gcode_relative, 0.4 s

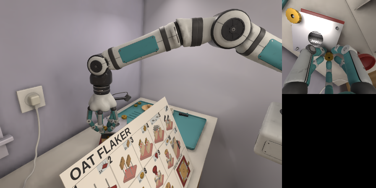R 631 418 906, -1 0 -100, -14 99 0, 33, tips 0 -25 147, 23 -8 146, 14 19 147, -14 19 147, -23 -7 146. Base. Camera 166 722 1259, 62 -70 -36, -73 -68 4

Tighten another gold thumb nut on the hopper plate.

G91 G1 X0.3 Y-0.9 Z-0.5 A0.2 B0.1 C45.7 S30.5
M100 (thumb) 0.0 1.9 0.0
M100 (middle) -1.0 -0.8 0.0
